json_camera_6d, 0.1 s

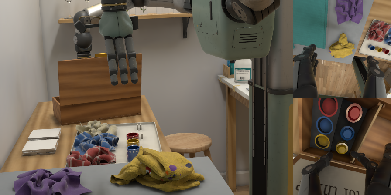R -255 -14 1969, 3 98 22, 73 -17 66, 46, tips 0 -33 145, 23 102 129, 0 31 147, -23 102 129. L -66 -60 1115, 6 97 22, -22 -20 95, 126, tips 0 76 145, 23 -74 147, 0 -74 147, -23 -74 147. Base. Camera 511, -5 -98 -22
{"right": {"position": [-0.255, -0.014, 1.969], "rotation": [-0.678, -0.140, 0.722, 0.734, -0.172, 0.656], "gripper": 0.046, "thumb": [0.000, -0.033, 0.145], "index": [0.023, 0.102, 0.129], "middle": [0.000, 0.031, 0.147], "ring": [-0.023, 0.102, 0.129]}, "left": {"position": [-0.066, -0.060, 1.115], "rotation": [-0.974, 0.102, -0.203, -0.220, -0.199, 0.955], "gripper": 0.126, "thumb": [0.000, 0.076, 0.145], "index": [0.023, -0.074, 0.147], "middle": [0.000, -0.074, 0.147], "ring": [-0.023, -0.074, 0.147]}, "base": [0.000, 0.000, 0.000]}

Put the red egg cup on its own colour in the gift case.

{"right": {"position": [-0.259, -0.054, 1.965], "rotation": [-0.678, -0.139, 0.722, 0.734, -0.173, 0.656], "gripper": 0.046, "thumb": [0.000, -0.033, 0.145], "index": [0.023, 0.102, 0.129], "middle": [0.000, 0.031, 0.147], "ring": [-0.023, 0.103, 0.129]}, "left": {"position": [-0.066, -0.060, 1.115], "rotation": [-0.974, 0.102, -0.203, -0.220, -0.200, 0.955], "gripper": 0.126, "thumb": [0.000, 0.076, 0.145], "index": [0.023, -0.074, 0.147], "middle": [0.000, -0.074, 0.147], "ring": [-0.023, -0.074, 0.147]}, "base": [0.000, 0.000, 0.000]}
